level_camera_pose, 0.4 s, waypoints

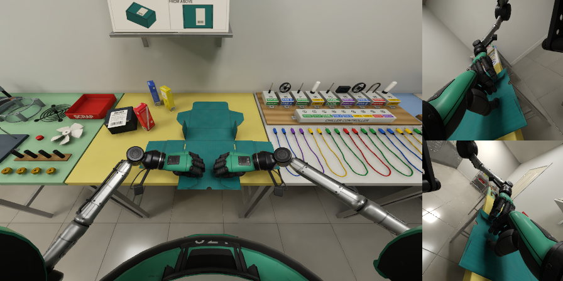R 43 512 251, -46 89 8, -89 -46 0, 15, tips 16 34 122, 21 63 124, 4 66 125, -12 67 122, -28 69 109. L -57 511 253, 46 88 8, -89 46 1, 15, tips 16 -34 123, 21 -64 125, 4 -66 125, -12 -67 122, -27 -69 109. Base. Head 0 48. Camera 1392, 0 77 64, 100 0 0
R511628313454589508411454500015t500500500i500500500m500500500r500500500l500500500 L486628313546588508411546501015t500500500i500500500m500500500r500500500l500500500 B500500500 E500500

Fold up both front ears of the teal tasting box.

R511626313454588509411454500032t499485503i500503501m500501500 L485627313546588508411546501031t499513503i500497501m500499501l500499500 B500501500
